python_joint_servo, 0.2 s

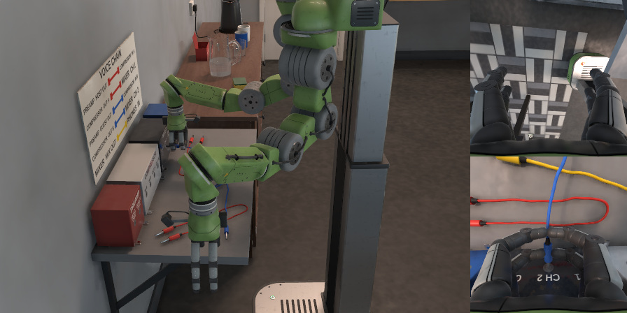R joints 16 -6 56 50 134 125 33, 498 -349 55, -3 0 -100, 7 100 0, 0, tips 18 -8 132, 18 6 131, -18 11 130, -18 -13 130. L joints 54 -16 86 42 119 150 155, 331 502 210, 0 0 -100, 0 -100 0, 126, tips 18 74 147, 18 -74 147, -18 -74 147, -18 74 147. Torso joints 739. Base. Camera 237 1368 962, 2 -87 -48, -100 -1 -3
right.servo_j([0.280, -0.109, 0.980, 0.866, 2.342, 2.187, 0.583])
right.gripper.move(0.000)
right.move_thumb(0.018, -0.008, 0.132)
right.move_index(0.018, 0.006, 0.131)
right.move_middle(-0.018, 0.011, 0.130)
right.move_ring(-0.018, -0.013, 0.130)
left.servo_j([0.938, -0.271, 1.498, 0.736, 2.079, 2.622, 2.700])
left.gripper.move(0.126)
left.move_thumb(0.018, 0.074, 0.147)
left.move_index(0.018, -0.074, 0.147)
left.move_middle(-0.018, -0.074, 0.147)
left.move_ring(-0.018, 0.074, 0.147)
torso.move(0.739)
base.move(0.000, 0.000, 0.000)

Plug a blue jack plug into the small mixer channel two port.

right.servo_j([0.269, -0.032, 0.933, 0.825, 2.358, 2.160, 0.606])
right.move_thumb(0.018, 0.011, 0.116)
right.move_index(0.018, -0.022, 0.107)
right.move_middle(-0.018, -0.014, 0.110)
right.move_ring(-0.018, 0.014, 0.111)
left.servo_j([0.935, -0.263, 1.491, 0.733, 2.079, 2.620, 2.705])
base.move(0.000, 0.000, -0.001)
